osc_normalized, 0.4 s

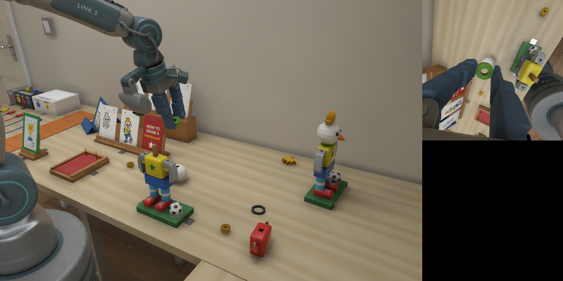R 428 129 982, 22 9 -97, -74 -63 -23, 31. Camera 258 -709 1329, 29 86 -43, 94 -33 -3

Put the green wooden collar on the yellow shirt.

[-0.330, -0.343, 0.137, -0.136, 0.279, -0.040, 0.52]
